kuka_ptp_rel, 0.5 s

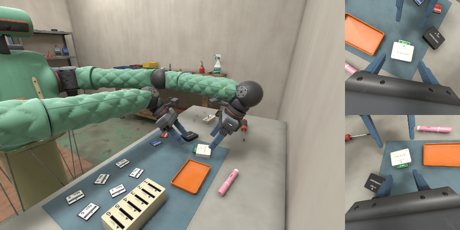R joints 93 8 -95 93 -128 71 76, 838 256 59, 64 20 -74, 30 -95 0, 54. L joints 90 30 -87 54 -72 113 -135, 948 292 64, -45 -14 -88, -30 95 0, 86. Torso joints 539. Camera 1120 -255 393, -51 78 -38, 84 54 -1

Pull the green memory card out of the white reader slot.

R: PTP_REL {A1 -1.70, A2 -1.38, A3 -0.81, A4 -4.31, A5 -0.99, A6 -2.54, A7 -1.60}
L: PTP_REL {A1 0.56, A2 1.89, A3 -5.94, A4 4.48, A5 3.84, A6 -5.06, A7 0.98}
SET_torso({t1 -3.0})
